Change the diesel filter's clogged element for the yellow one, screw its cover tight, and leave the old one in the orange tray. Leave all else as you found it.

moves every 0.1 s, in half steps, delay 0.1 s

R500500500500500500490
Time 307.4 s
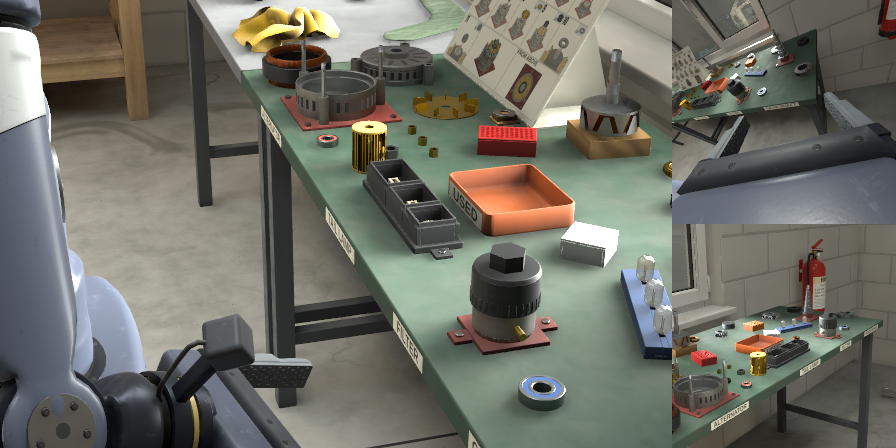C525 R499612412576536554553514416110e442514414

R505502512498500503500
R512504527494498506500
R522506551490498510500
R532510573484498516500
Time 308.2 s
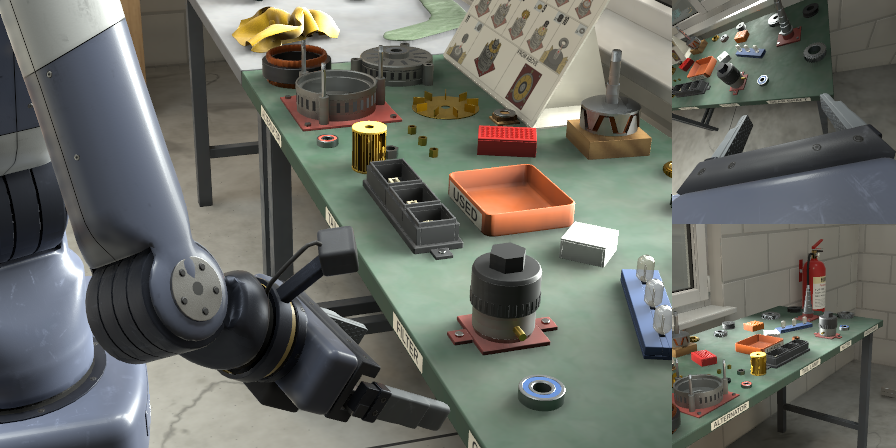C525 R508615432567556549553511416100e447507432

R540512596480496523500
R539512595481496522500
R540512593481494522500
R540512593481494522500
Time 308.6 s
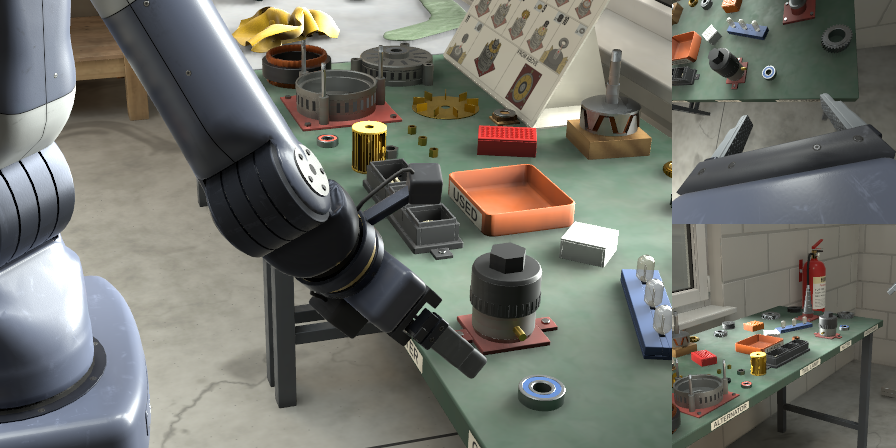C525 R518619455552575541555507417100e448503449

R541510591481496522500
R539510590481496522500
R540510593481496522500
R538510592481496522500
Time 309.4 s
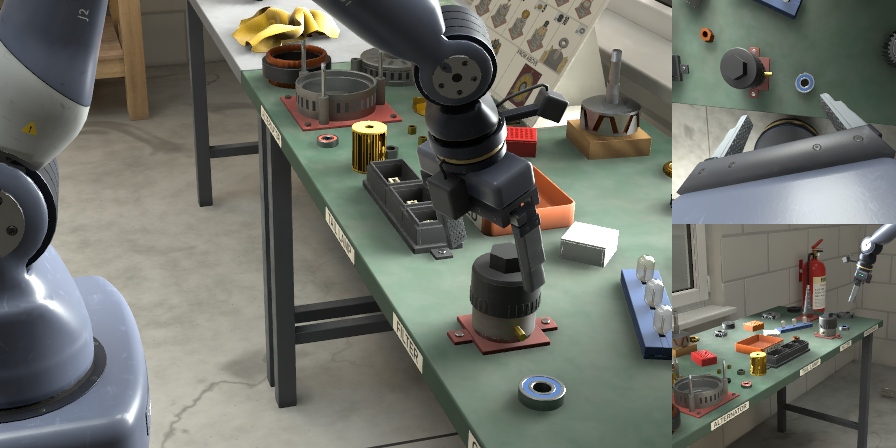C525 R536624496521596518559502420100e463508469

R536508587481498522500
R534508583482498520500
R527506570486496517500
R519504552490496513500
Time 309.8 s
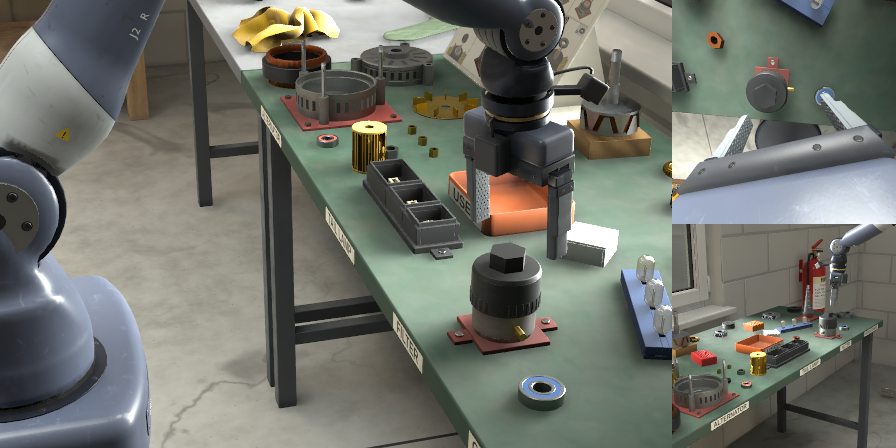C525 R545626514505600503561500421100e477518483

R512500527496498507500
R504500509499500502500
hold
hold
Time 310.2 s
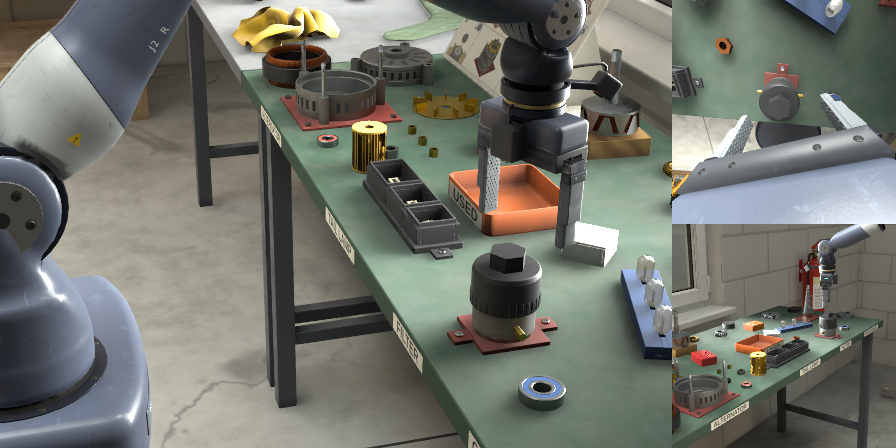C525 R547627520500600500562500422100e482524489

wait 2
R499496497
hold
R499496497
hold
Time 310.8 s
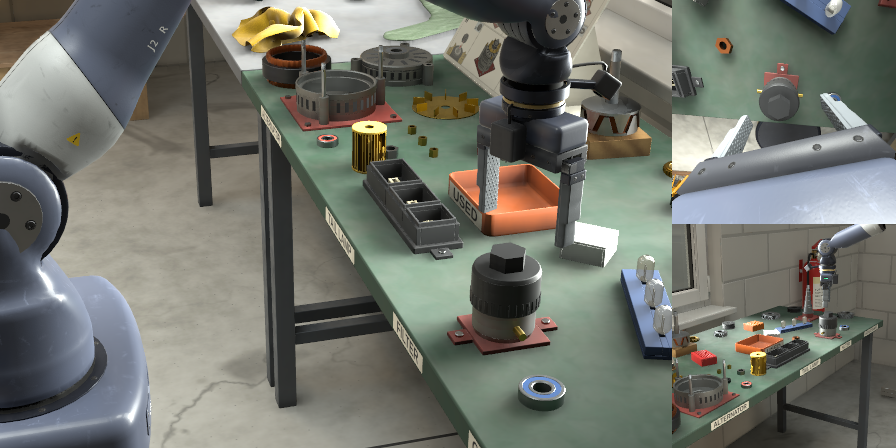C525 R547627520500600500562500422100e482524488

hold
R497500498
R489512499
R483524502
R480542503
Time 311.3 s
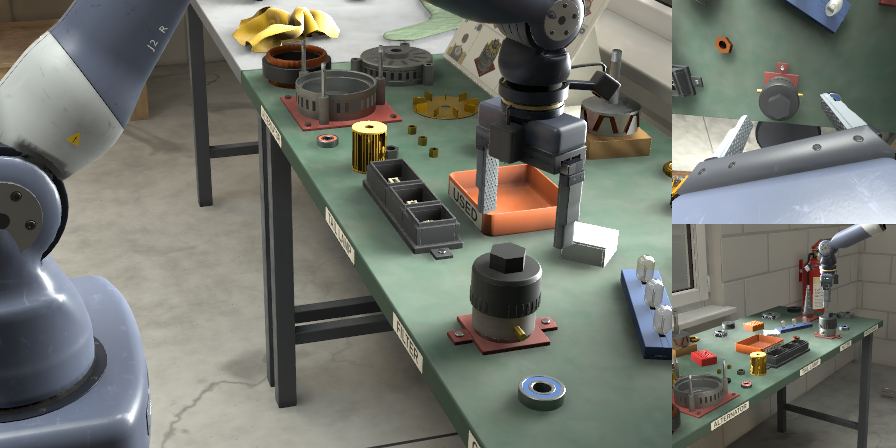C525 R547627519500600500562500422100e482524488

R483554502
R491560500
R497560498
R498552499
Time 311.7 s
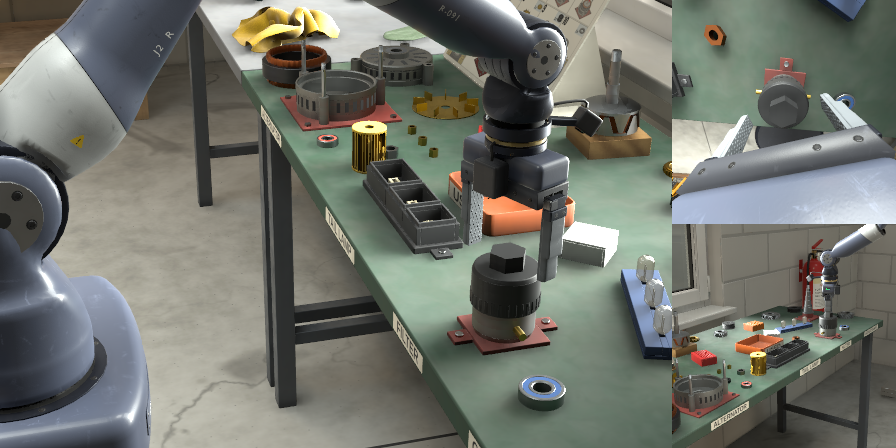C525 R543637520500600500562500422100e484527491

R498536499
R498518499
R499504497
hold
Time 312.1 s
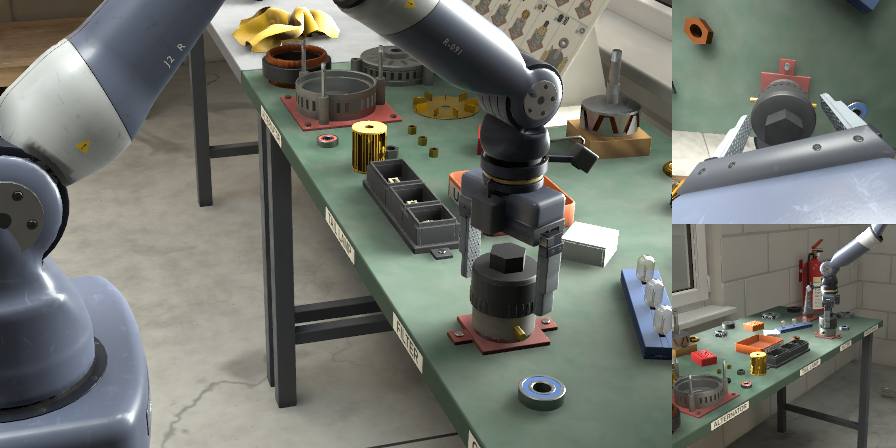C525 R543647520500600500562500422100e488531492

hold
R498498499500500500460
R497498501
hold
hold
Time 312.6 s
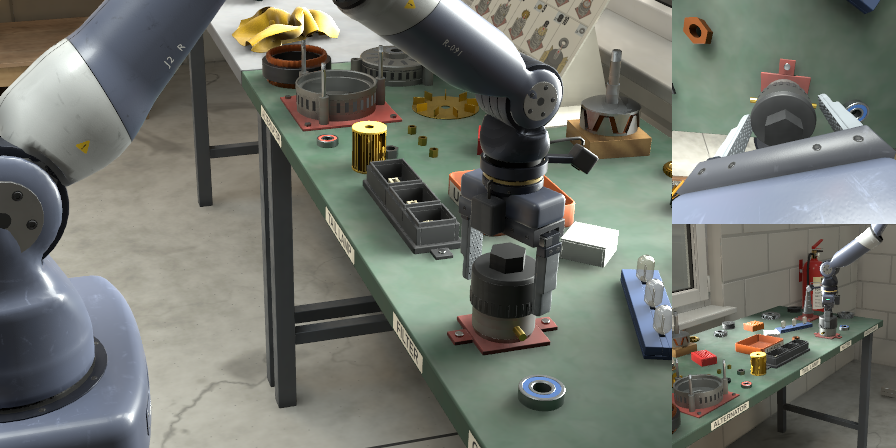C525 R543647520500600500562500422090e488531492

hold
hold
hold
hold
R498498499500478500500
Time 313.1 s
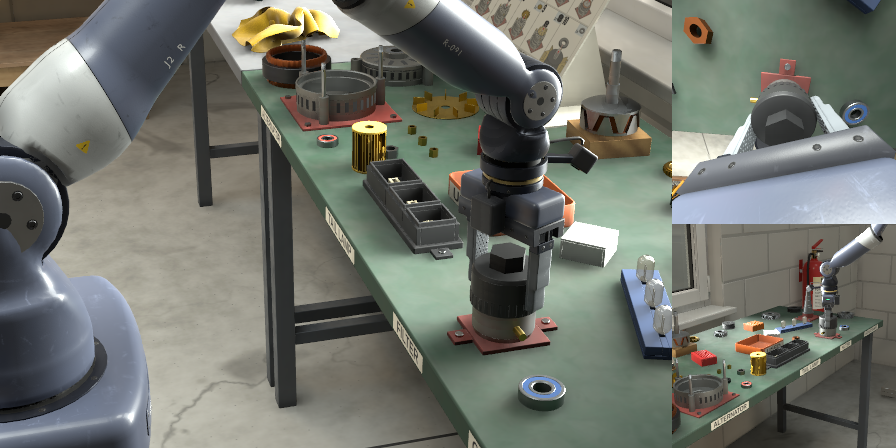C525 R543647520500600500562500422075e488531493

R498498499500452500500
R498498499501424498500
R498498499501402498500
R498498499501394498500
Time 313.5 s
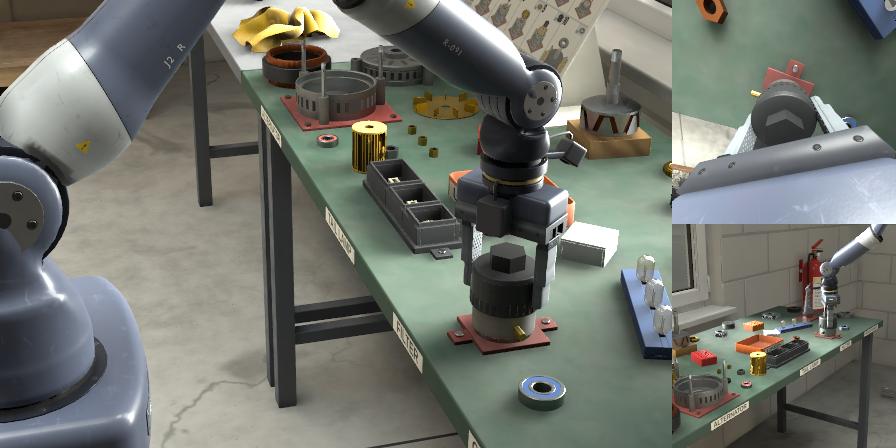C525 R543647520500600500584500446075e488531492

R498498499501394498500
R498498499501394498500
R497498498501394498500
R497498498501394498500
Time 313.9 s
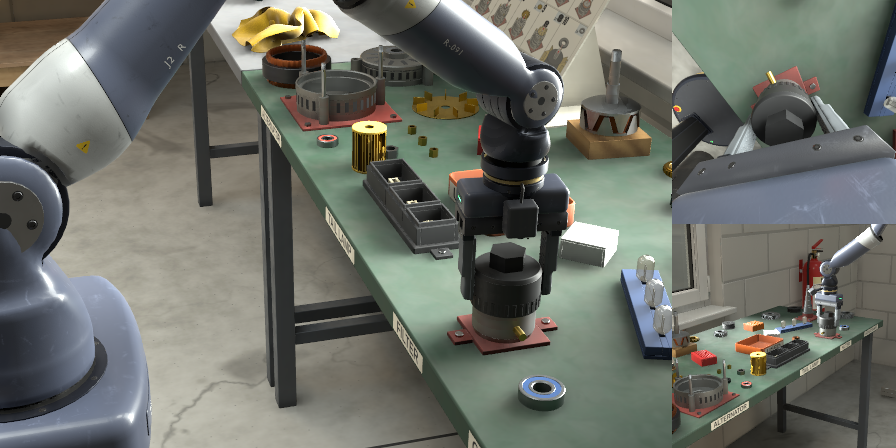C525 R543647520500600500597500523075e488531492

R497498498501394498500
R497498498501394498500
R497498498501394498500
R497498498501394498500
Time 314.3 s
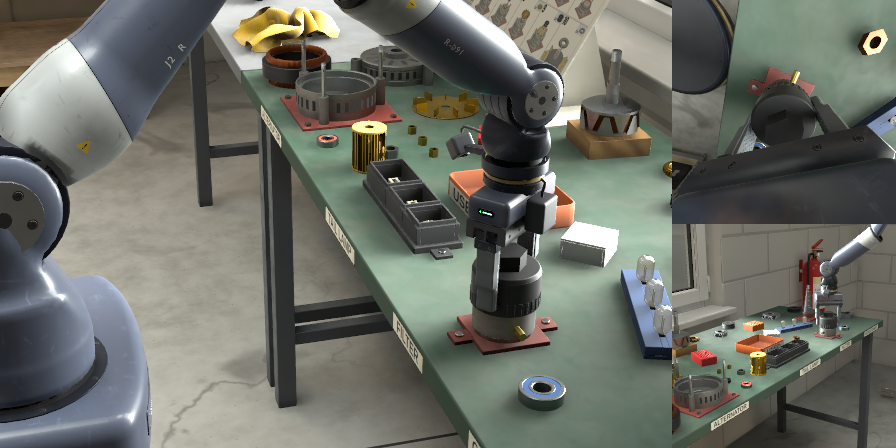C525 R543647520499600500559501581075e488531492

R497498498501392498500
R497498498501394498500
R497498498501392498500
R497498498501394498500
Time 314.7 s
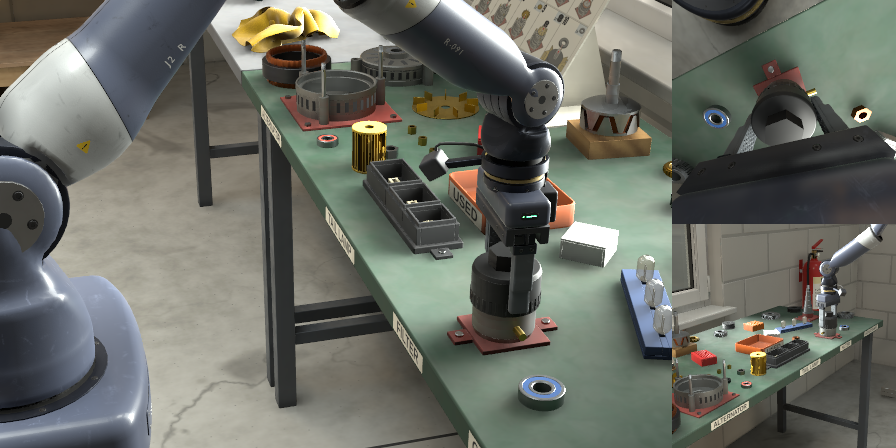C525 R543647521500600499473500596075e487531493

R497498498501396498500
R497498498501392498500
R497498498501392498500
R497498496500394500500
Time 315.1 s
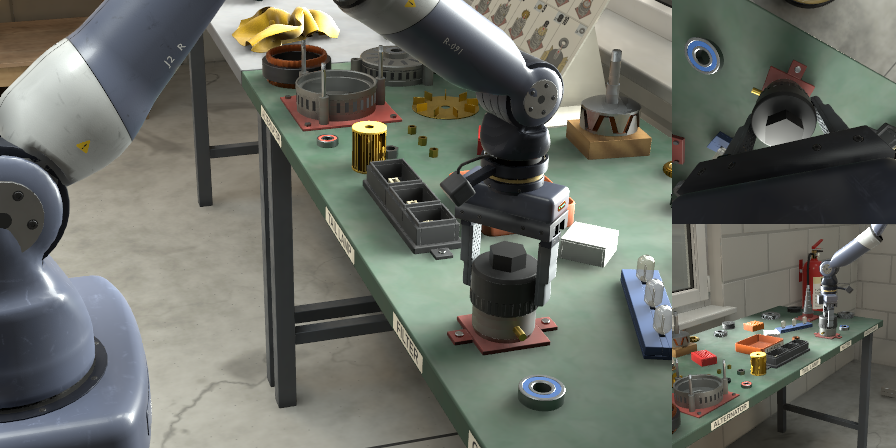C525 R543647521500600500411500546075e487531493

R497498496500394500500
R497498496501394498500
R497498496501394498500
R497498496501394498500
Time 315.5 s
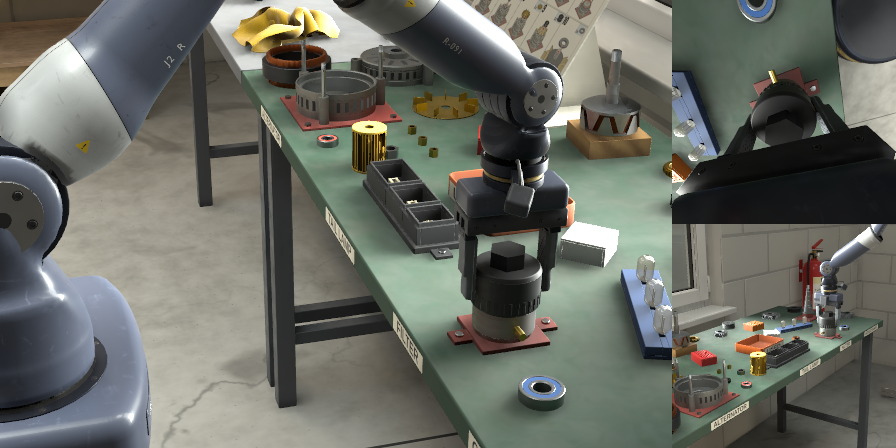C525 R543647521500600500405499468075e487531492

R497498496501394498500
R497498496501394498500
R497498496501392498500
R499498497501394498500
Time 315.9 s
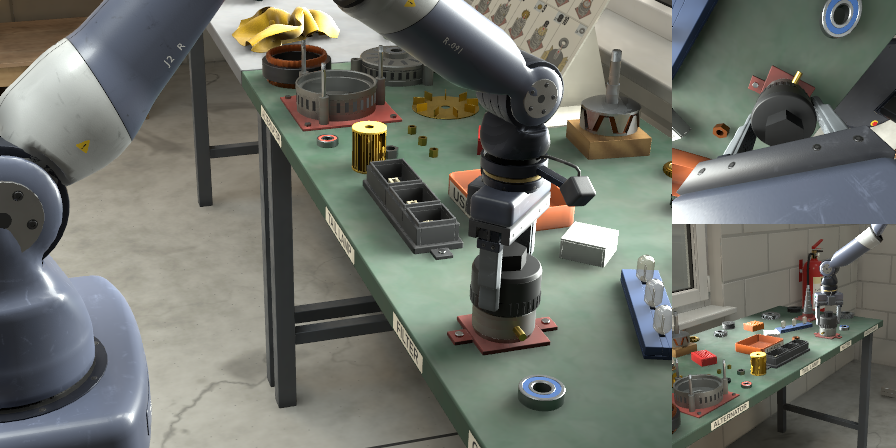C525 R543647521499600500458499409075e487531492

R499498497501402498500
R499498497501440498500
R499498497501478498500
hold
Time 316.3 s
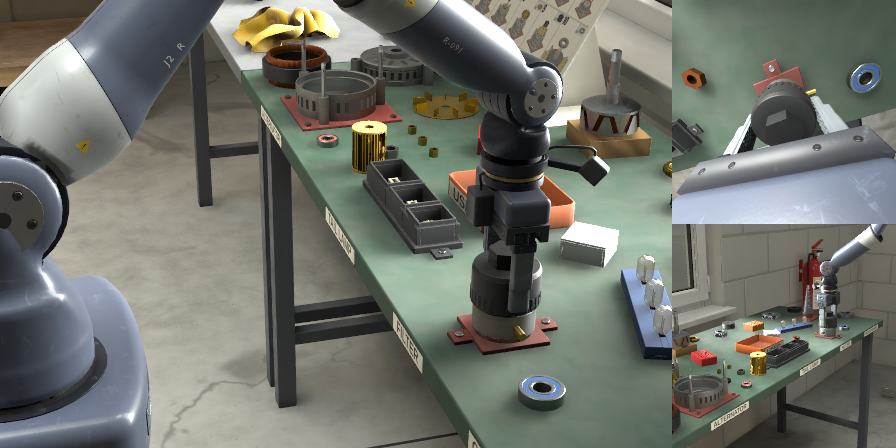C525 R543647521499600499519500402075e487531492

hold
R498498499501500498512
hold
hold
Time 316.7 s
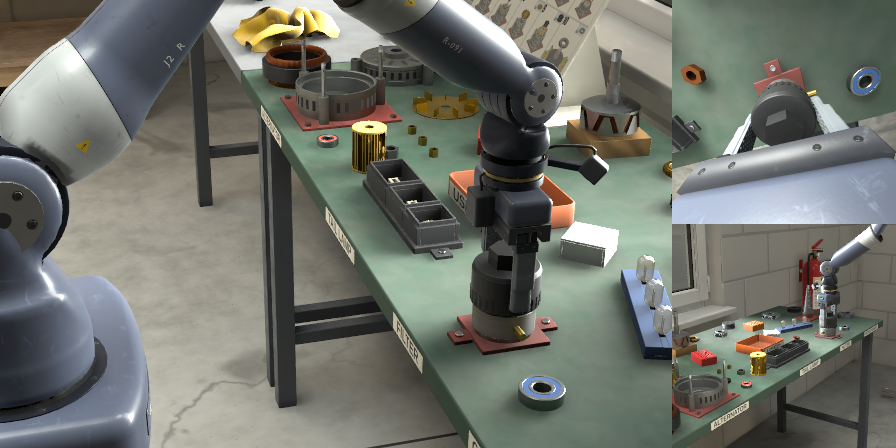C525 R543647521499600499524500403081e487531492

hold
R499498497500526500500
R499498497500570500500
R498498499500598500500
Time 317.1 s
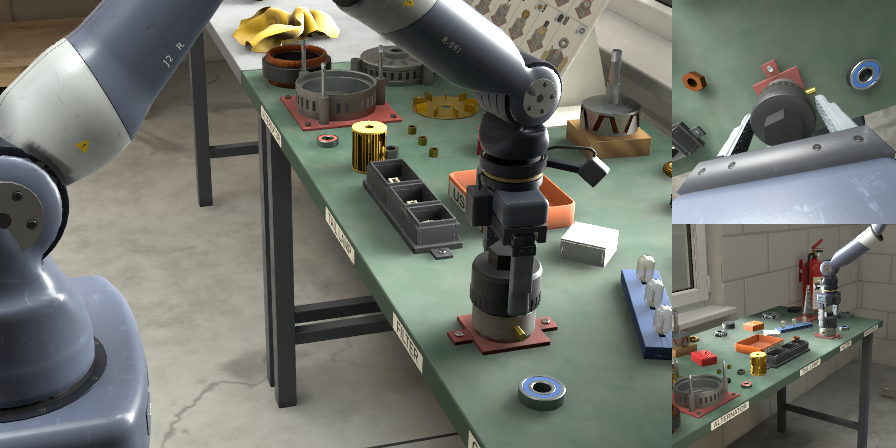C525 R543647520500600500516500401087e487531492

R498498499502608501500
R500498500502610501500
R499498497500612500500
R499498497500612500500
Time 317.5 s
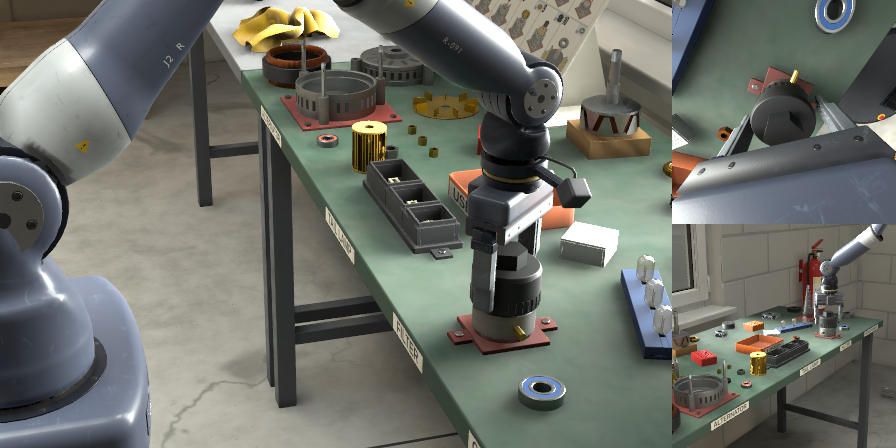C525 R543647521499600500433500425087e487531492

R498498499500608500500
R498498499500608500500
R498498499500610500500
R498498499500612500500
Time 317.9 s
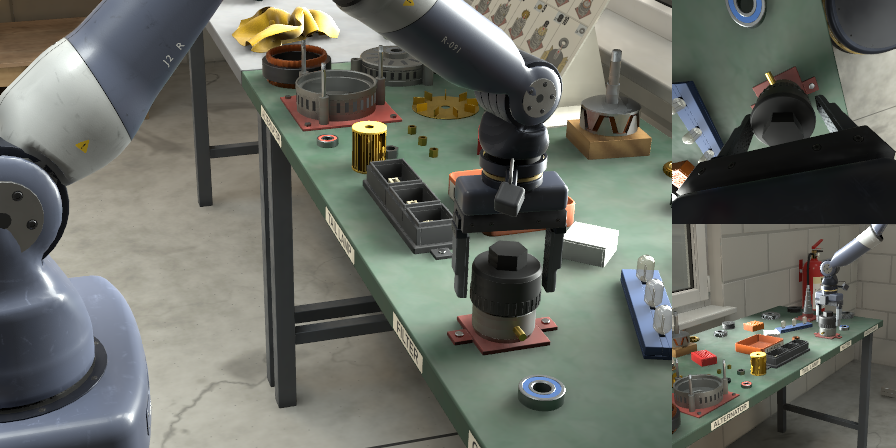C525 R543647520500600500401500488087e487531492

R498498499502610501500
R499498497502608501500
R499498497500610500500
R498498499500610500500
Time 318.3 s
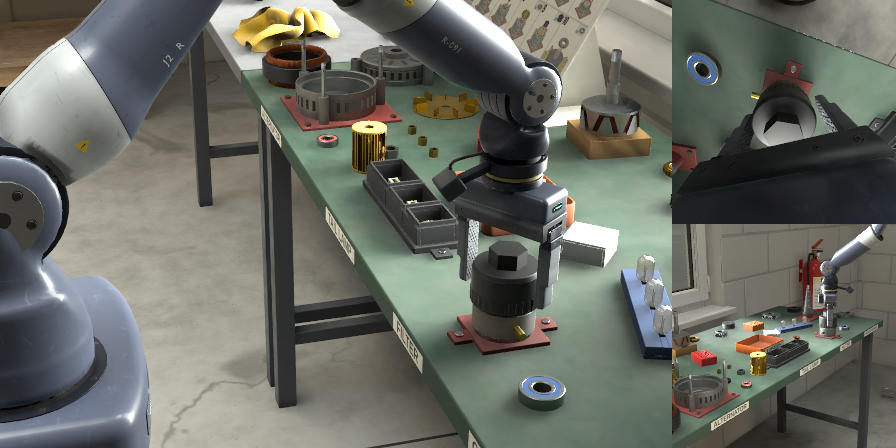C525 R543646520500600500432500573087e487531492

R498500499500610500500
R499498497502610501500
R500498500502608501500
R498498499500610500500
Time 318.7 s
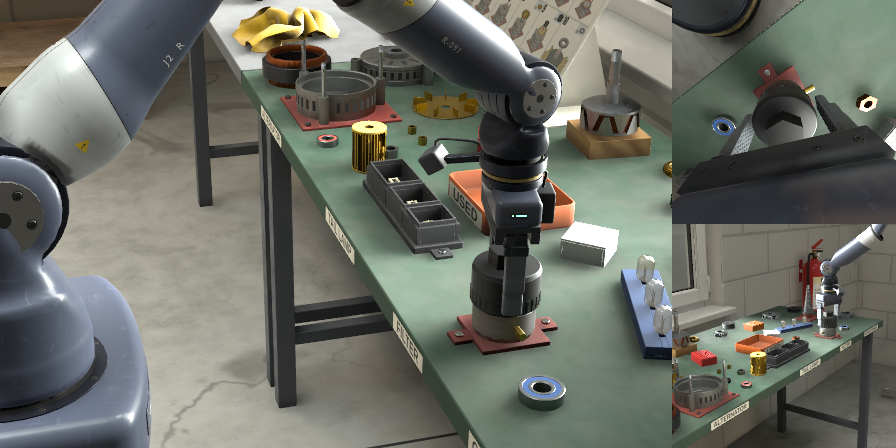C525 R543647520500600500498500600087e487531492

R498500499500610500500
R499498497500612500500
R499498497500612500500
R498498499500610500500
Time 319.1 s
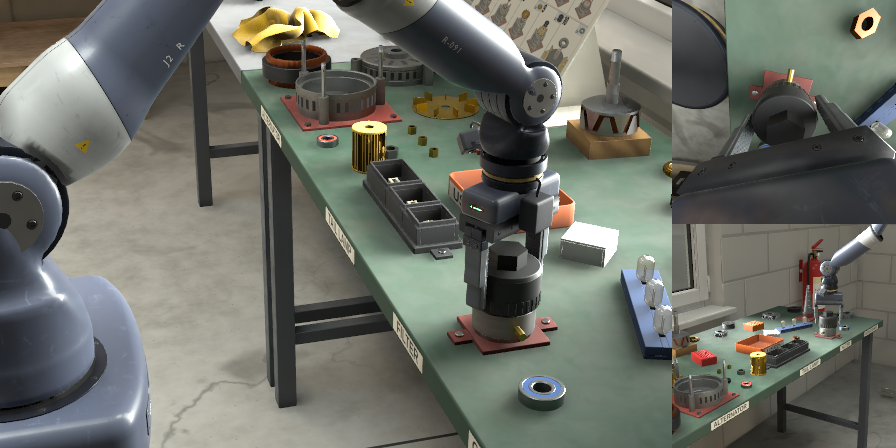C525 R543647520500600500579500561087e487531492

R498498499502610501500
R498498499503610499500
R499498497500608500500
R499498497500610500500
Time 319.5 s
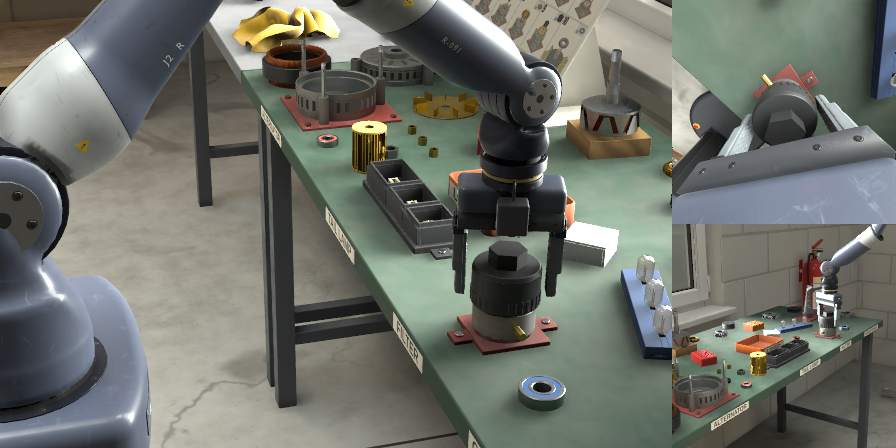C525 R543647520500600500598500482087e487531492

R498500499500610500500
R498498499500586500500
R498498499500542500500
hold
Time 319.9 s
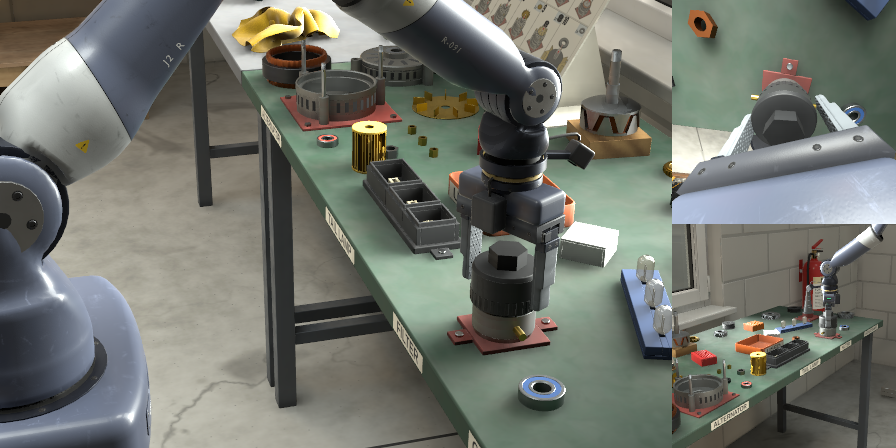C525 R543647520500600500565500424087e487531492

hold
hold
R501498498500500500472
hold
hold
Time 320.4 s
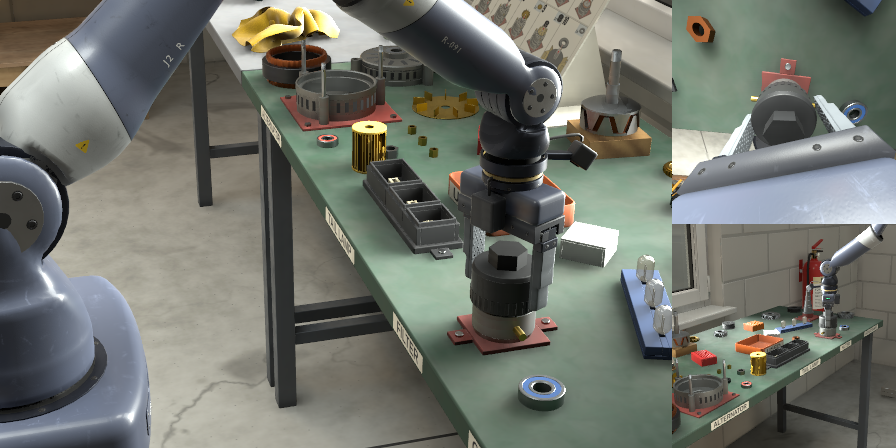C525 R543647520500600500563500423080e487531492

hold
hold
hold
R497498498500474500500
R497498498500430500500
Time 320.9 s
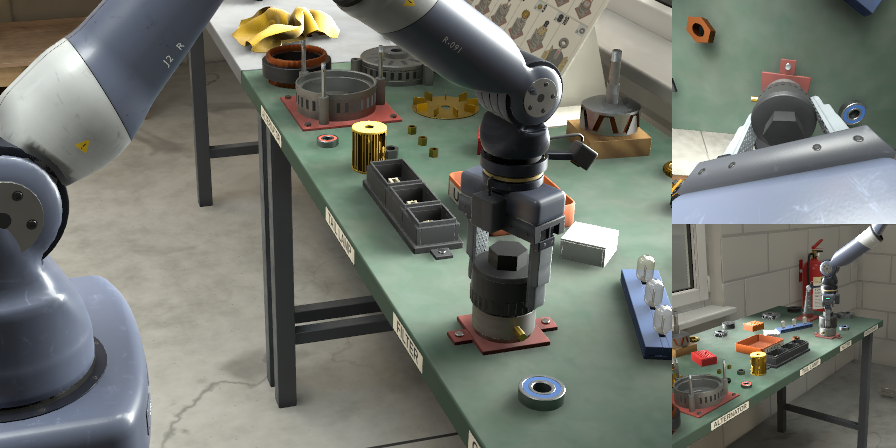C525 R543647521500600500565500424075e487531492

R497498498500400500500
R497498498501392498500
R497498498501390498500
R497498498501388498500
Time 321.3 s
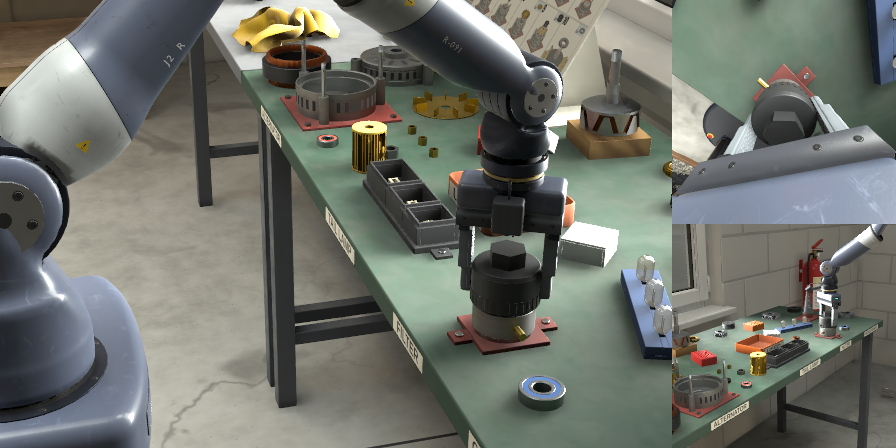C525 R543646520500600500597500477075e487531492

R497498498501388498500
R497498498501390498500
R497498498501390498500
R497498498501388498500
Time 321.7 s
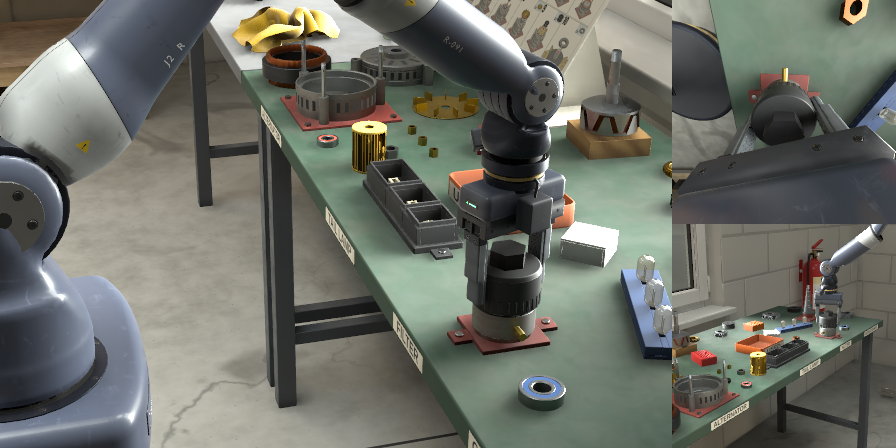C525 R543646521499600500576501565075e487531492

R497498498501390498500
R497498498501388498500
R497498498501388498500
R497498498501390498500
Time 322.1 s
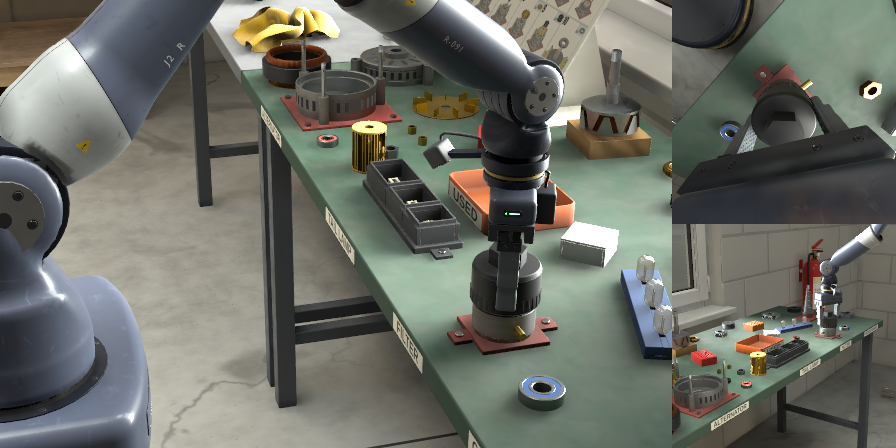C525 R543646521499600500503500600075e487531492

R497498498501388498500
R497498498501390498500
R497498498501390498500
R497498498501388498500
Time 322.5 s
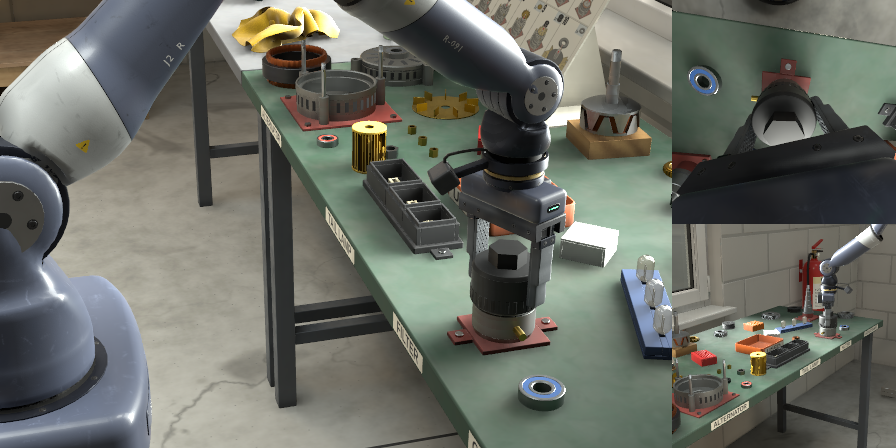C525 R543646521500600500428500569075e487531492

R497498498501390498500
R497498496500390500500
R497498496501390498500
R497498496501392498500
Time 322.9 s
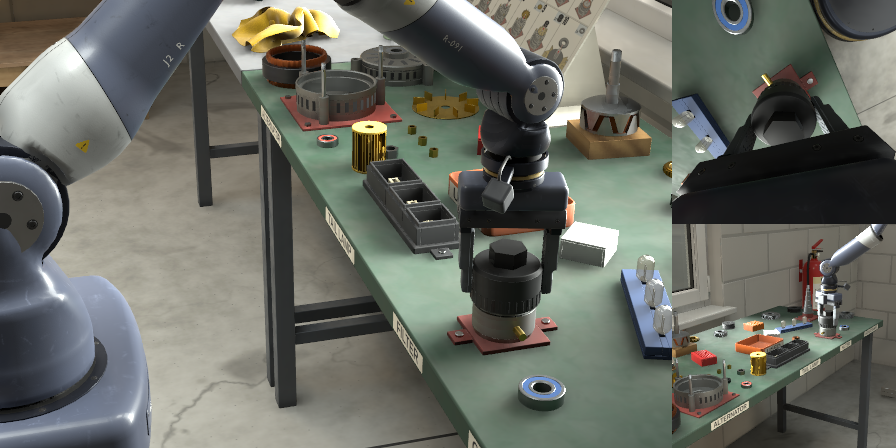C525 R543646521500600500400500493075e487531492

R497498496501388498500
R497498496501390498500
R497498496501388498500
R497498496501390498500
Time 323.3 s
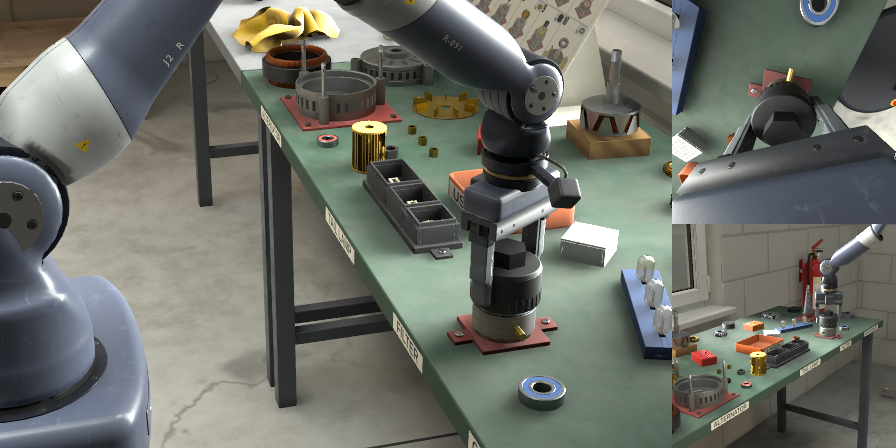C525 R543646521499600500430499429075e487531492

R497498496501390498500
R497498496501390498500
R499498497501414498500
R498498499501458498500
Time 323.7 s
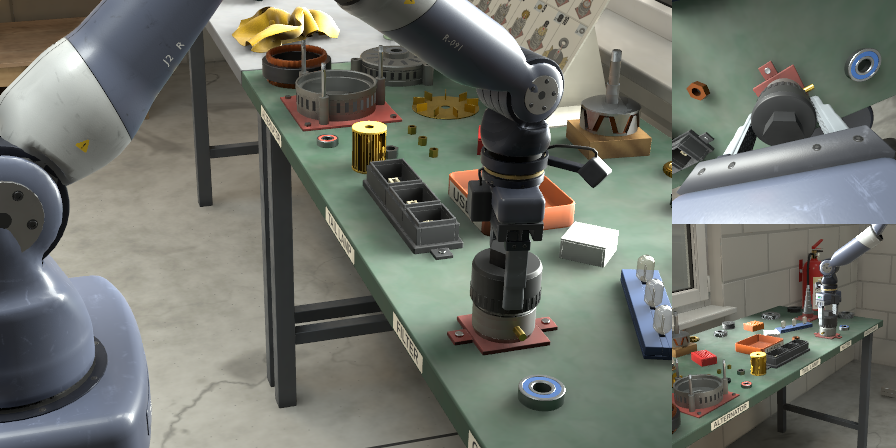C525 R543646521499600499514500401075e487531492

R498498499501490498500
hold
hold
R499498497501500498513
hold
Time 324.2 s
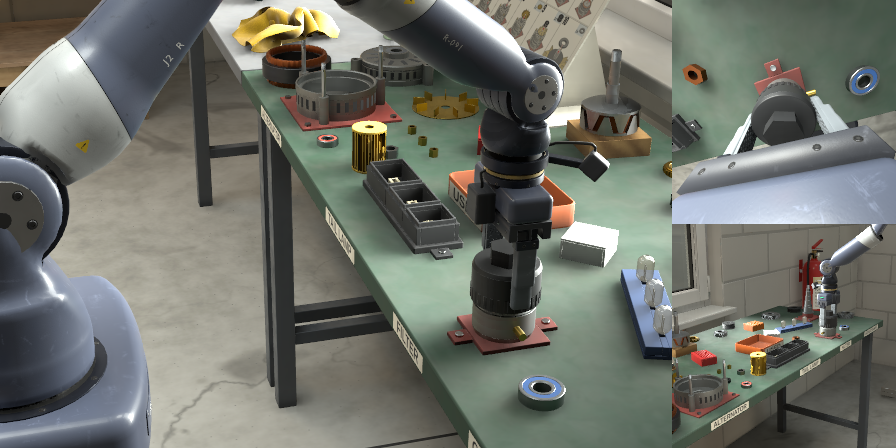C525 R543646521499600499524500403075e487531492

R498498499
hold
R498498499500524500500
R499498497500568500500
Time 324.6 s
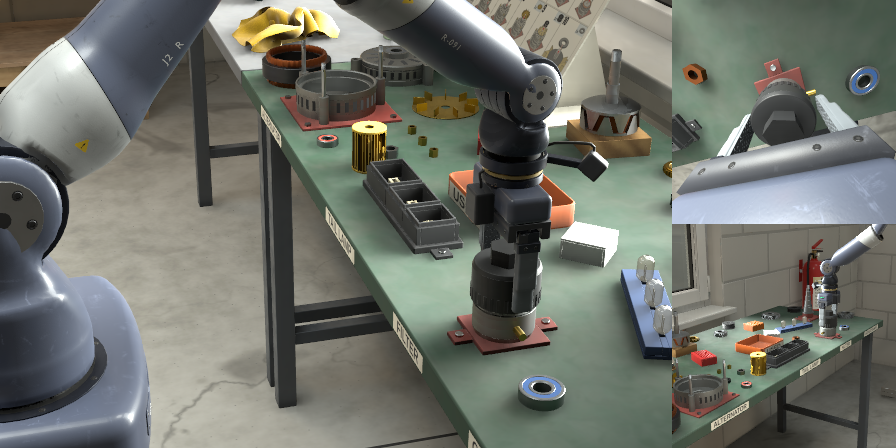C525 R543646521500600500524500403088e487530492

R499498497502600501500
R498498499502610501500
R498498499500610500500
R498500499500610500500
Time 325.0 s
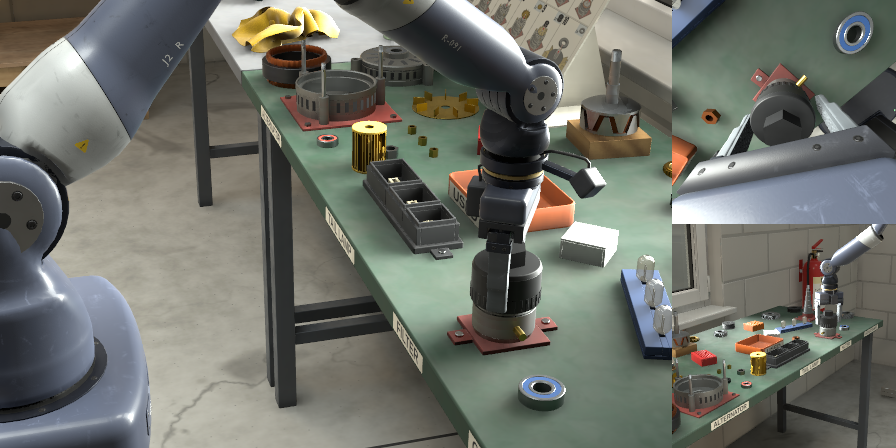C525 R543646520500600500460500408088e487530492

R499500497500608500500
R499498497500608500500
R500498500500610500500
R498498499502610501500
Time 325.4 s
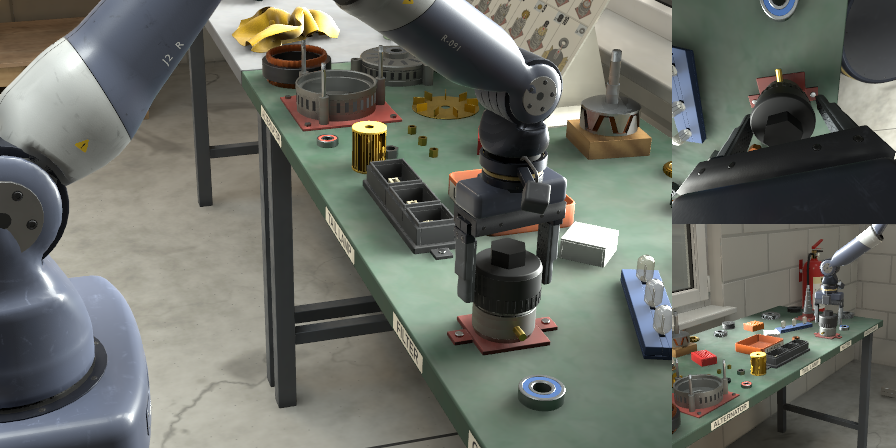C525 R543646520500600500405500468088e487530492

R498498499502608501500
R499498497500610500500
R498498499500610500500
R498498499500610500500
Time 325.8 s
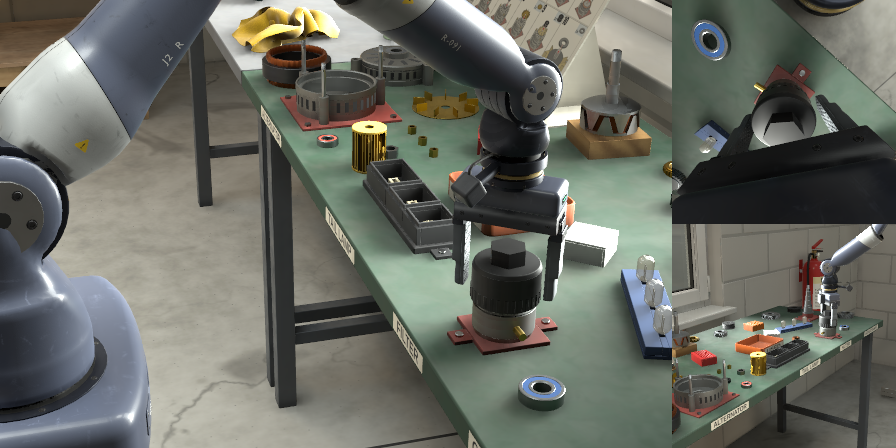C525 R543646520500600500412500548088e487530492

R498498499502610501500
R499498497502610501500
R499498497500610500500
R500498500500610500500
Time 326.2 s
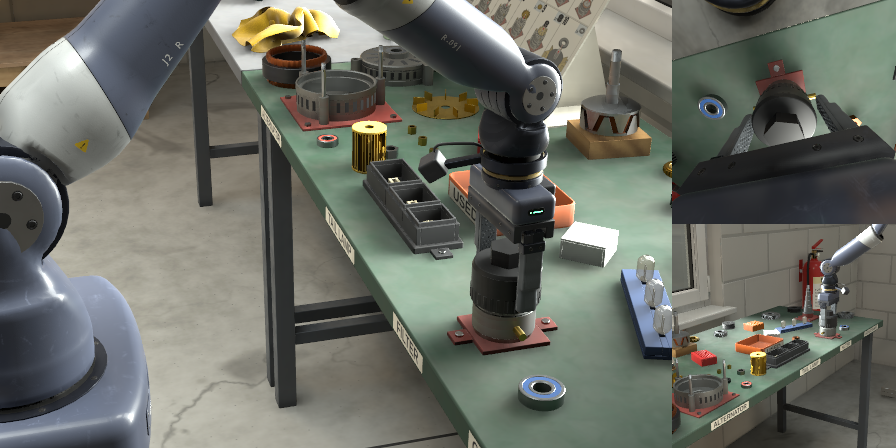C525 R543646520500600500477500597088e487530492

R498498499502610501500
R499500497502610501500
R499498497500608500500
R498498499500608500500
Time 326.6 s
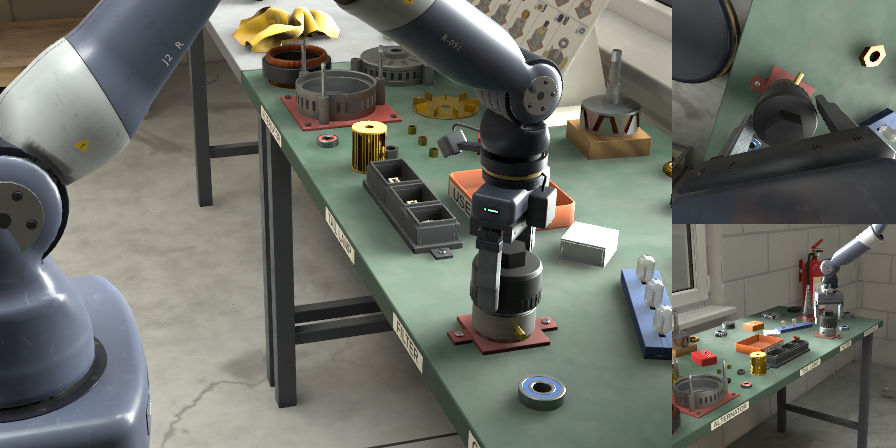C525 R543646520500600500548500588088e487530492

R498498499500610500500
R498498499500612500500
R498498499500608500500
R498498499502610501500
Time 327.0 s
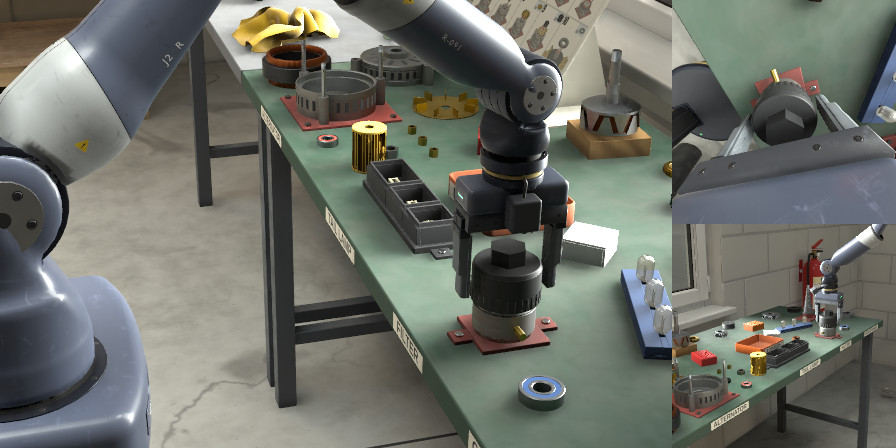C525 R543646520500600500599500514088e487530492

R499498497502608501500
R499498497500608500500
R498500499500584500500
R498500499500542500500
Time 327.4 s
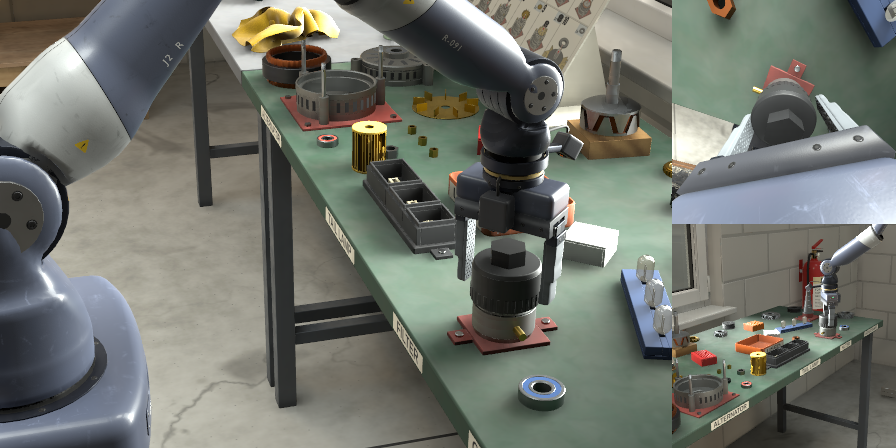C525 R543646520500600500577500436088e487530492

hold
hold
R498498499500498500472
hold
